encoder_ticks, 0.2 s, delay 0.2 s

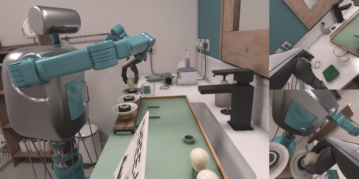R joints 108 3 -88 68 133 -90 -82, 424 54 154, 0 0 -100, -86 51 0, 40, tips 15 17 124, 24 72 126, 6 72 126. L joints 124 82 -83 129 -95 86 -132, 428 333 227, 0 0 -100, -100 0 0, 96, tips 15 12 123, 21 -106 124, 4 -106 125. Torso joints 257. Base. Camera 567 -836 368, -14 95 -28, 99 11 -9
3272,2079,1044,2819,3561,1022,1116,40,15,17,124,24,72,126,6,72,126,3458,2976,1098,3518,964,3031,543,96,15,12,123,21,-106,124,4,-106,125,257,0,0,2048

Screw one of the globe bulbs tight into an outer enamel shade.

3372,2258,939,3139,3457,1439,1688,22,16,36,121,23,63,123,6,64,123,3461,2976,1101,3517,967,3035,542,96,15,12,123,21,-106,124,4,-106,125,255,0,0,2048
